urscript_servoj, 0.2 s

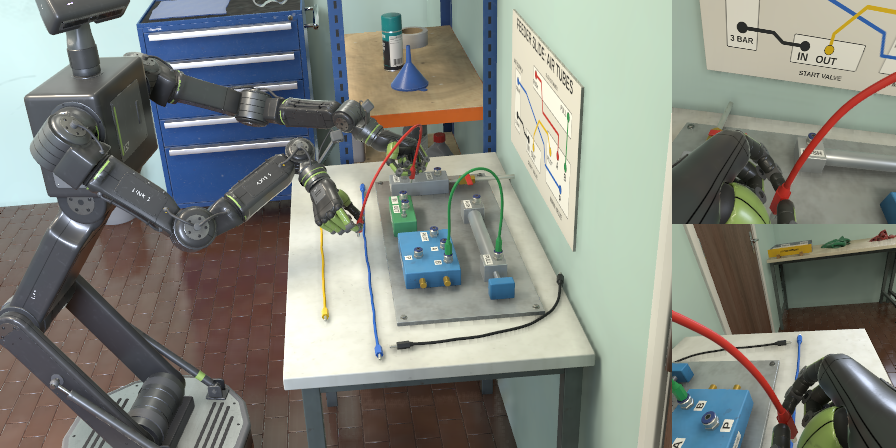R joints 47 -1 -44 75 -28 -104 132, 634 -111 934, 70 -3 -71, 0 -100 4, 1, tips 19 35 106, 19 57 107, 7 45 63, -10 43 56, -22 42 51. L joints 58 30 -53 66 43 -41 75, 722 171 928, 33 -62 -71, -88 -47 0, 1, tips 18 -35 106, 18 -57 108, 7 -45 62, -10 -43 56, -22 -42 51. Torso joints 426. Base. Camera 898 -1755 1802, -17 87 -46, 99 15 -8
servoj([0.8168, -0.0218, -0.7730, 1.3077, -0.4831, -1.8164, 2.3087]) # right
rq_move(251) # right
set_thumb([0.019, 0.035, 0.106]) # right
set_index([0.019, 0.057, 0.107]) # right
set_middle([0.007, 0.045, 0.063]) # right
set_ring([-0.010, 0.043, 0.056]) # right
set_little([-0.022, 0.042, 0.051]) # right
servoj([1.0097, 0.5202, -0.9253, 1.1542, 0.7560, -0.7084, 1.3108]) # left
rq_move(253) # left
set_thumb([0.018, -0.035, 0.106]) # left
set_index([0.018, -0.057, 0.108]) # left
set_middle([0.007, -0.045, 0.062]) # left
set_ring([-0.010, -0.043, 0.056]) # left
set_little([-0.022, -0.042, 0.051]) # left
set_torso([0.426])
set_base([0.000, 0.000, 0.0000])

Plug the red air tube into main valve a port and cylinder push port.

servoj([0.8507, -0.0262, -0.8108, 1.2556, -0.4514, -1.8283, 2.4253]) # right
rq_move(255) # right
set_thumb([0.020, 0.050, 0.097]) # right
set_index([0.022, 0.041, 0.096]) # right
set_middle([0.007, 0.045, 0.062]) # right
set_ring([-0.011, 0.042, 0.056]) # right
set_little([-0.021, 0.042, 0.051]) # right
servoj([1.0139, 0.4800, -0.9162, 1.0926, 0.7838, -0.6571, 1.2951]) # left
rq_move(255) # left
set_thumb([0.020, -0.052, 0.096]) # left
set_index([0.022, -0.039, 0.096]) # left
set_torso([0.425])
set_base([0.000, 0.000, -0.0001])
